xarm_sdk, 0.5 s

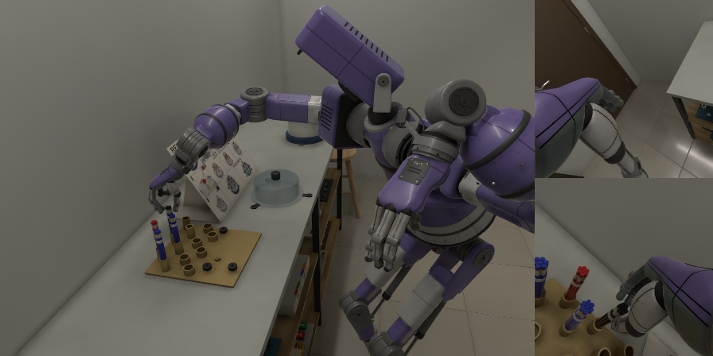R 661 -234 135, 0 -1 -100, 92 -39 0, 26, tips 15 26 125, 24 68 125, 7 67 125, -10 40 66. L 330 400 341, 0 0 -100, -92 -39 0, 96, tips 15 12 123, 21 -106 124, 4 -106 125, -13 -107 122. Base. Camera 661 844 731, -25 -86 -45, -95 31 -7
right.set_servo_cartesian([661.3, -234.3, 134.8, 179.8, 0.2, 67.2])
right.set_gripper_position(232)
right.move_thumb(14.8, 26.4, 124.7)
right.move_index(23.8, 67.6, 125.3)
right.move_middle(6.6, 67.4, 125.5)
right.move_ring(-9.8, 40.4, 66.1)
left.set_servo_cartesian([330.2, 399.7, 340.7, 180.0, 0.0, -67.1])
left.set_gripper_position(850)
left.move_thumb(15.1, 12.0, 123.1)
left.move_index(21.1, -105.7, 124.2)
left.move_middle(4.0, -106.2, 125.3)
left.move_ring(-12.5, -106.9, 121.5)
base.move(0.0, 0.0, 0.0)

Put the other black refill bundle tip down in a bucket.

right.set_servo_cartesian([661.6, -234.0, 133.6, 179.7, 0.1, 67.2])
right.set_gripper_position(129)
right.move_thumb(14.8, 32.3, 124.7)
right.move_index(23.8, 62.6, 125.3)
right.move_middle(6.6, 61.4, 125.5)
right.move_ring(-9.9, 40.4, 66.2)
left.set_servo_cartesian([330.2, 399.9, 340.4, 180.0, 0.0, -67.1])
